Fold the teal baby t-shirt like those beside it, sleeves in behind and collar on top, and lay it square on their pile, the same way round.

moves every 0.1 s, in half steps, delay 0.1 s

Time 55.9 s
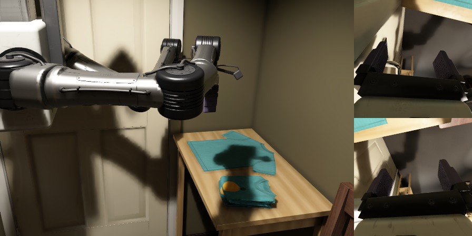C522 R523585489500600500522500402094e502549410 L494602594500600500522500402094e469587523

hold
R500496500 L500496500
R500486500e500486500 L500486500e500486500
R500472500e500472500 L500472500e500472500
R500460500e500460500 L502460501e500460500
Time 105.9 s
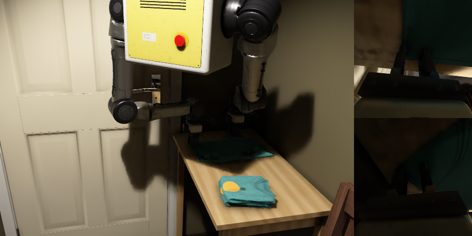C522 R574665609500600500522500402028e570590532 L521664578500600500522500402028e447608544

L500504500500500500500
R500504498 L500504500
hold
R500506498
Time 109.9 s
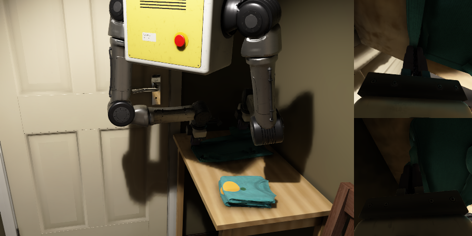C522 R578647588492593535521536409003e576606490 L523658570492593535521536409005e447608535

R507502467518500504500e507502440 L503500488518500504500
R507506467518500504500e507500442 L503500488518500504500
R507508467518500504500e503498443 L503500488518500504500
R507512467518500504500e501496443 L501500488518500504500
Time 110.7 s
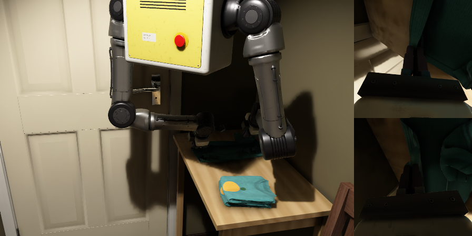C522 R582650574487580558518560422003e578606466 L524658565487580559518561422005e449608531

R505516479516500504500 L502502492514500503500
R504516480514500503500 L503502495512500503500
R502516482512500503500 L501502494510500502500
R504516484510500502500 L501502496508500502500
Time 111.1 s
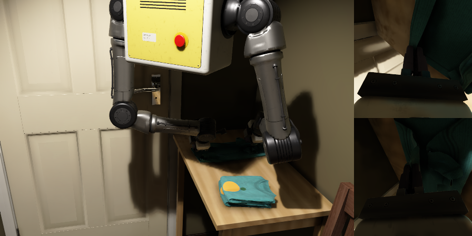C522 R583653568485573567516568429003e579604458 L524659563485573567516569429005e451608530

R503516486510500502500 L499502496506500501500
R503516488508500502500 L501502496506500501500
R501512494504500501500
hold
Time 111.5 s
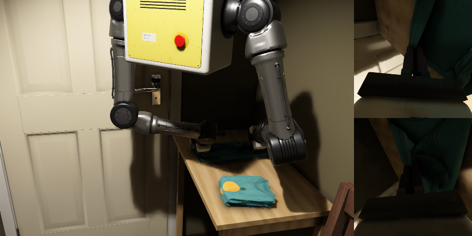C522 R583657565484568572515573434003e580603455 L524659562484569571515572433005e452608529

hold
hold
R501496494508500502500 L500498498504500501500
R500494492518500504500 L501496496508500502500
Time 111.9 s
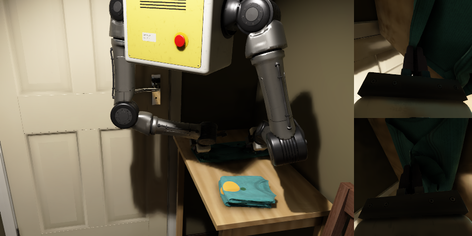C522 R583657565484568572515574434003e581603455 L524659562484569571515573433005e452608529

R501494488520500504500 L504496493508500502500
R500494490518500504517 L503496495506500501514
R501496494512500503500 L500498498504500501500
hold
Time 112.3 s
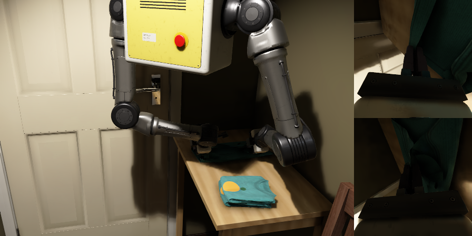C522 R583656563482557580513582444003e585600451 L525658561483565574514576437005e453608528

R500500500
hold
hold
hold
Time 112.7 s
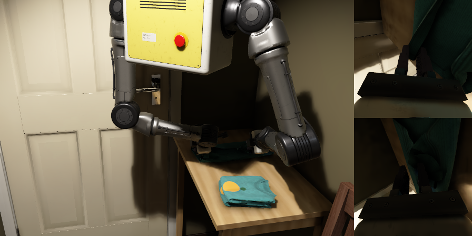C522 R584656563482556581512583446020e587599450 L525658561483564575514577437019e453608528

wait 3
R500498498
R502494492498500500500 L501494494
R504488482 L503488486498500500500
R503482476496500499500 L504484480494500499500
R504480472494500499500 L504482480492500498500
